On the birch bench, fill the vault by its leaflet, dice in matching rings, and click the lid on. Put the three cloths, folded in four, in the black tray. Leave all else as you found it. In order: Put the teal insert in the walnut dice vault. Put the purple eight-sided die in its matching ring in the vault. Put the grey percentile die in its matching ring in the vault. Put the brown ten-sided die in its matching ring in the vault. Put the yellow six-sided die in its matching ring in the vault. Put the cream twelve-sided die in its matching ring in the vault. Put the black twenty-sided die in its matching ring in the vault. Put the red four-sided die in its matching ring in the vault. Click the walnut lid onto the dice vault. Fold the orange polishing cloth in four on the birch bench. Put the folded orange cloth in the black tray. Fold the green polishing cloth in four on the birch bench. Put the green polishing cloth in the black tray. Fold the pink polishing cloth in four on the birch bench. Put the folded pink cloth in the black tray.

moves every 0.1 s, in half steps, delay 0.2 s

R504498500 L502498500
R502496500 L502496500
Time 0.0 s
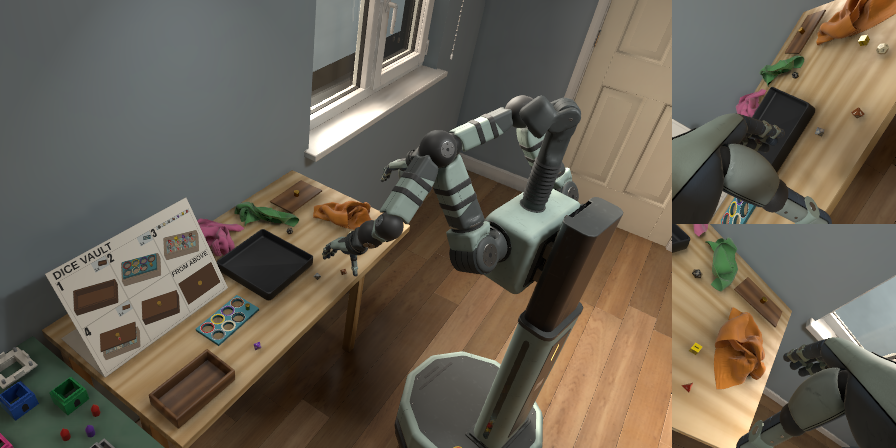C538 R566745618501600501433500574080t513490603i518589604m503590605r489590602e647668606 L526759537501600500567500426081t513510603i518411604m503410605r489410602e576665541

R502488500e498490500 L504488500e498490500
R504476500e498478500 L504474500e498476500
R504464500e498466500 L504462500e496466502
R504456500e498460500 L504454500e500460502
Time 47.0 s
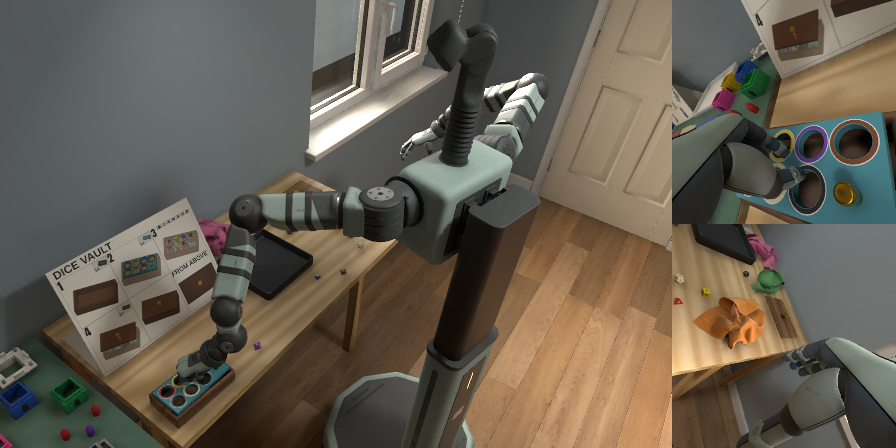C538 R592746664500600500400500508080t513490603i518589604m503590605r489590602e656657621 L436785454499600506599500513002t513469604i512445606m505463553r492464547e466691498

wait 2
L502498500502502500500
Lt502477489
L502500498500504500500
hold
L502500498500504500500
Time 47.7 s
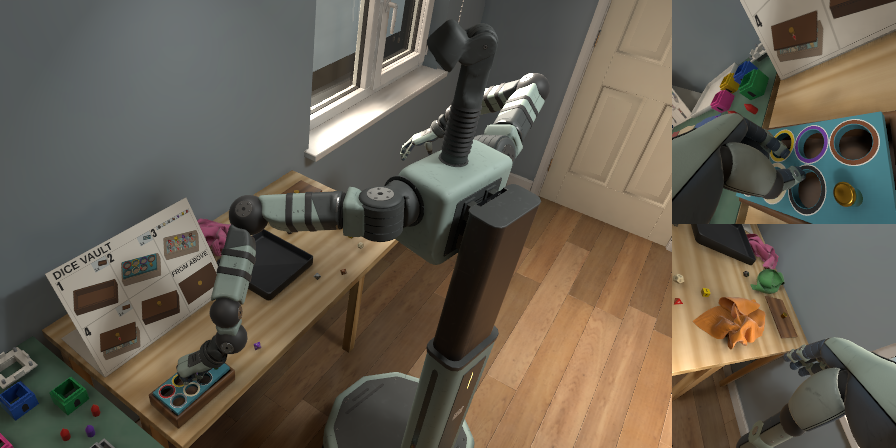C538 R592746664500600500400500508080t513490603i518589604m503590605r489590602e656657621 L436785454499600507599500512002t513469604i512445606m505463553r492464547e466691498

L502500498
L502502498
L502504500
L502504500
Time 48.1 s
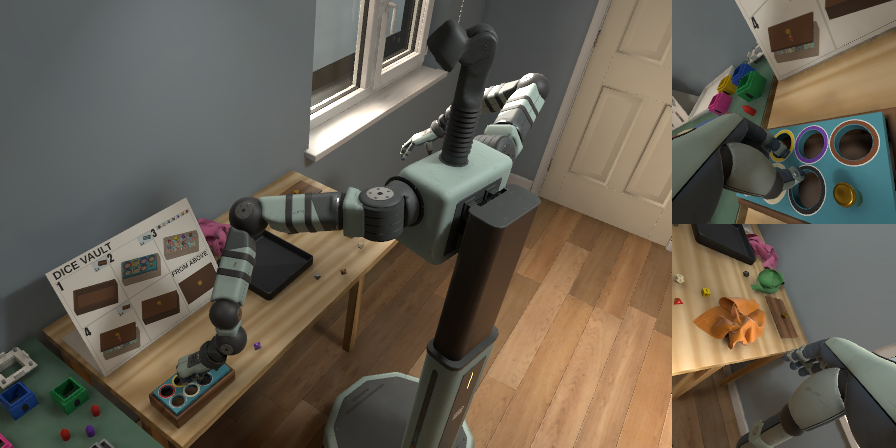C538 R592746664500600500400500508080t513490603i518589604m503590605r489590602e656657621 L436786454500600507600500510002t513469604i512445606m505463553r492464547e466692497

L500506498
L500506498
L502506500
L502506500
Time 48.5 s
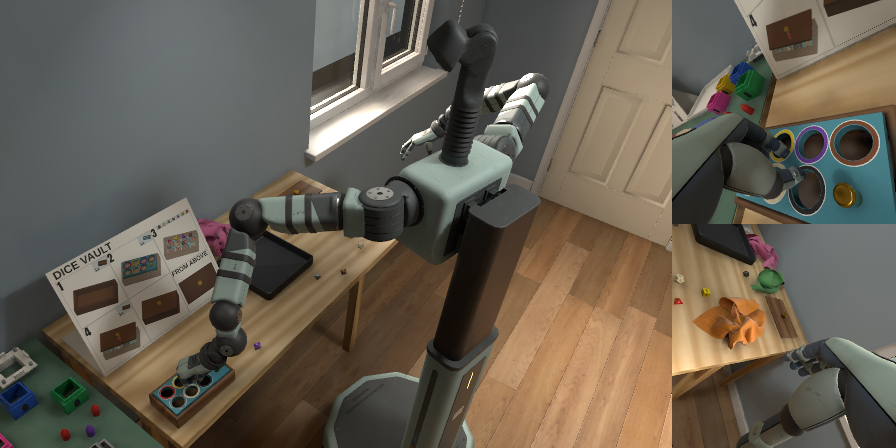C538 R592746664500600500400500508080t513490603i518589604m503590605r489590602e656657621 L436787454500600507600500510002t513469604i512445606m505463553r492464547e466693497

L502506498
L502506498
L502506498
L502506498
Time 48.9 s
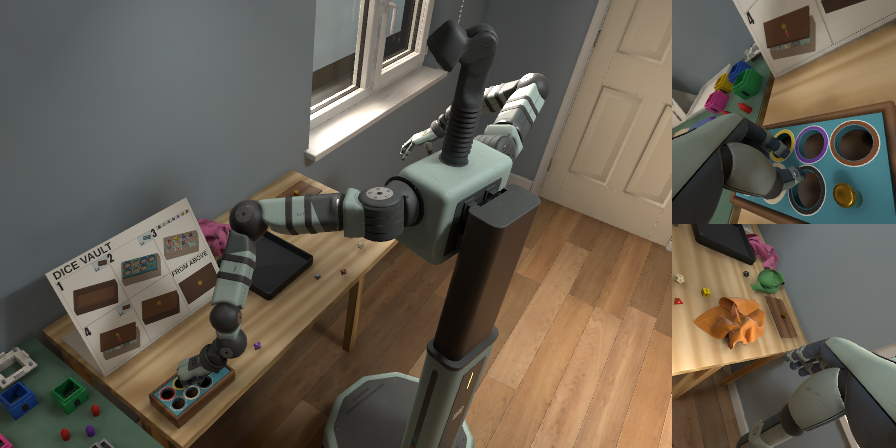C538 R592746664500600500400500508080t513490603i518589604m503590605r489590602e656657621 L436789454500600507600500510002t513469604i512445606m505463553r492464547e466694497

L502506500
L500506500
L500506500
L502506498
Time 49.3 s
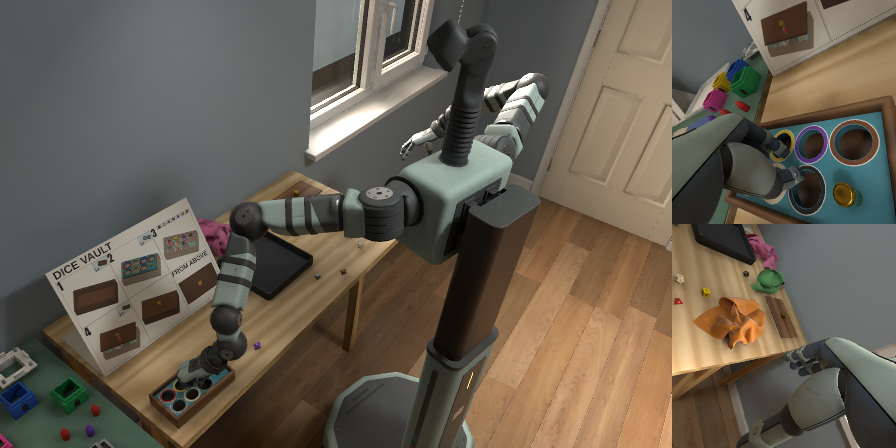C538 R592746664500600500400500508080t513490603i518589604m503590605r489590602e656657621 L436791454500600507600500510002t513469604i512445606m505463553r492464547e466695496

L502506498
L502506500
L502506500
L502508500
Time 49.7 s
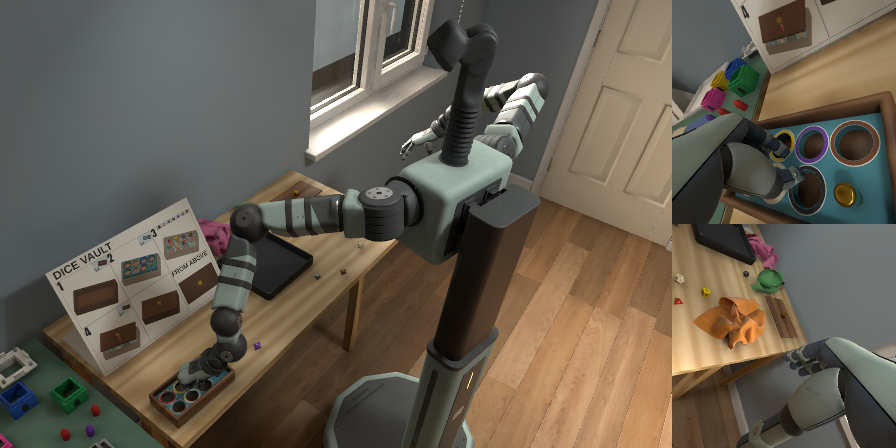C538 R592746664500600500400500508080t513490603i518589604m503590605r489590602e656657621 L436792454500600507600500510002t513469604i512445606m505463553r492464547e467695496

L502506498
L500506498
L500506500
L502498498
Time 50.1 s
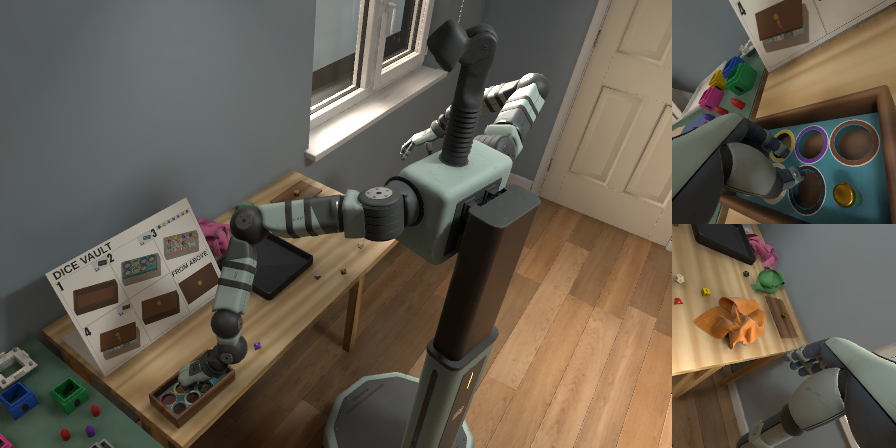C538 R592746664500600500400500508080t513490603i518589604m503590605r489590602e656657621 L436794454500600507600500510002t513469604i512445606m505463553r492464547e467696495

L502498500
hold
hold
hold
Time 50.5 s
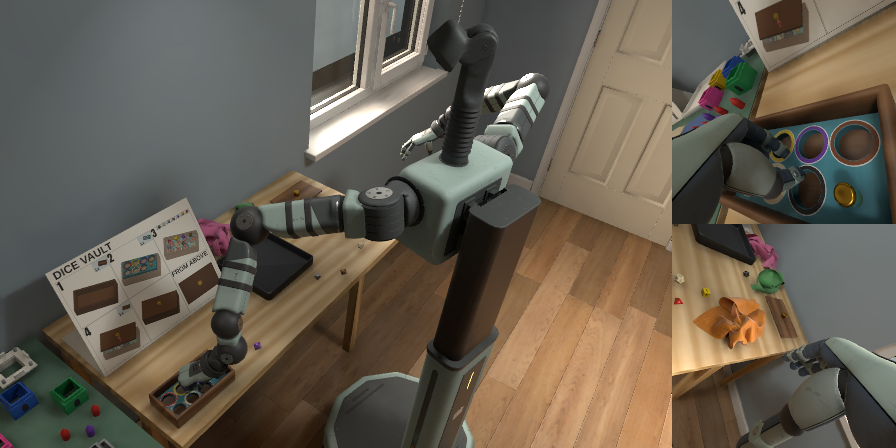C538 R592746664500600500400500508080t513490603i518589604m503590605r489590602e656657621 L436794454500600507600500510003t513469604i512445606m505463553r492464547e467697495

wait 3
L502500498
hold
L502502498
hold
hold
L502504498
hold
L500498498
hold
hold
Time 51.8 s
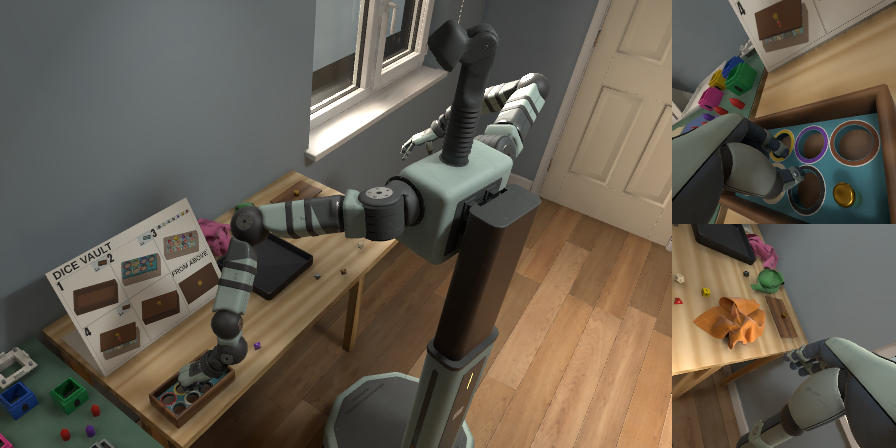C538 R593746664500600500400500508080t513490603i518589604m503590605r489590602e656657621 L436794454499600507600500510002t513469604i512445606m505463553r492464547e467697495

L502500500
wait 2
Lt501482493i504520493
Lt500494498i501507498
Lt500501500i499500500
Li499500500
Lt500501500i500499500
